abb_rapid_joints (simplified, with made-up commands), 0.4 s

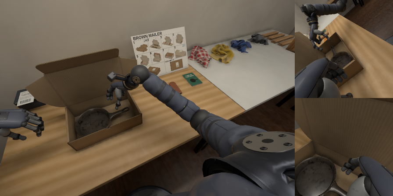R joints 37 25 -32 105 47 -80 44, 548 -59 911, -17 45 -88, 98 17 -10, 65, tips 15 7 125, 24 88 125, 6 87 126, -10 40 66, -21 39 60. L joints 44 46 -26 93 93 -99 -60, 497 262 942, 0 0 -100, 5 100 0, 33, tips 14 -23 124, 20 -71 125, 4 -71 125, -13 -72 122, -28 -74 109. Torso joints 670. Base. Head -26 48. Camera 121 -34 1380, 60 -29 -74, -44 -90 0
T_ROB_R: MoveAbsJ [37.2,24.6,-32.3,105.2,46.7,-80.1,43.9], v10, fine, tool0;
T_ROB_R: g_MoveTo 64.9;
T_ROB_R: Set_thumb [14.9,7.3,124.5];
T_ROB_R: Set_index [23.8,87.6,125.4];
T_ROB_R: Set_middle [6.4,86.9,125.7];
T_ROB_R: Set_ring [-9.5,39.9,65.7];
T_ROB_R: Set_little [-21.3,39.1,59.8];
T_ROB_L: MoveAbsJ [44.3,46.1,-26.0,93.1,93.4,-99.2,-59.8], v10, fine, tool0;
T_ROB_L: g_MoveTo 33.4;
T_ROB_L: Set_thumb [14.5,-22.6,124.3];
T_ROB_L: Set_index [20.5,-71.2,125.1];
T_ROB_L: Set_middle [3.5,-70.7,124.9];
T_ROB_L: Set_ring [-12.6,-71.8,121.6];
T_ROB_L: Set_little [-27.6,-73.9,109.4];
Set_torso [670.3];
Set_base [0.0,0.0,0.0];
Set_head [-26.1,48.0];

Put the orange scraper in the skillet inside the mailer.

T_ROB_R: MoveAbsJ [35.2,35.8,-27.0,113.5,49.8,-85.0,42.3], v300, fine, tool0;
T_ROB_R: g_MoveTo 73.9;
T_ROB_R: Set_thumb [14.9,2.4,124.3];
T_ROB_R: Set_index [23.7,91.6,125.2];
T_ROB_R: Set_middle [6.3,91.3,125.6];
T_ROB_R: Set_little [-20.8,39.0,59.7];
T_ROB_L: g_MoveTo 33.6;
T_ROB_L: Set_thumb [14.8,-23.1,124.5];
T_ROB_L: Set_middle [3.5,-70.8,124.9];
T_ROB_L: Set_little [-27.6,-74.0,109.4];
